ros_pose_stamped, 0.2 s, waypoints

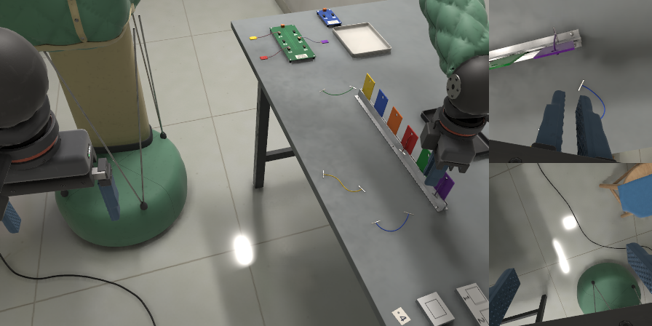R 873 132 258, 0 0 -100, 0 -100 0, 110. L 762 735 99, 0 0 -100, 94 -34 0, 13. Camera 1208 295 695, -66 12 -74, 17 99 2
right_pose: {position: {x: 0.8726, y: 0.1324, z: 0.2581}, orientation: {x: 1.000, y: 0.000, z: -0.001, w: 0.001}}
right_gripper: {position: 0.1100}
left_pose: {position: {x: 0.7622, y: 0.7348, z: 0.0990}, orientation: {x: -0.819, y: -0.574, z: 0.000, w: 0.001}}
left_gripper: {position: 0.0133}

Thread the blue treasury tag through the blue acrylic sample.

right_pose: {position: {x: 0.8727, y: 0.1329, z: 0.2580}, orientation: {x: 1.000, y: 0.000, z: 0.000, w: 0.001}}
left_pose: {position: {x: 0.7667, y: 0.7089, z: 0.0590}, orientation: {x: -0.855, y: -0.519, z: 0.000, w: -0.001}}
